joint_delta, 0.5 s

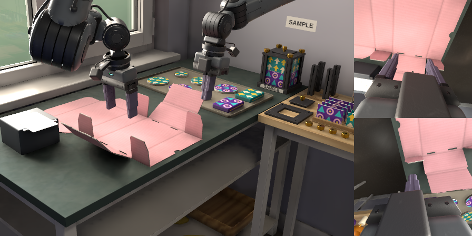R joints -29 45 -41 125 -30 -64 -4, 99 -156 872, 0 14 -99, 100 0 0, 0. L joints -1 26 -46 109 -77 -69 36, 209 85 868, 0 -10 -100, -100 1 0, 75. Torso joints 683. Base. Camera -605 844 1330, 58 -71 -40, -76 -64 4

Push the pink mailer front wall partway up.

R645449176386911428307503 L609418293299740501416500 B500500500
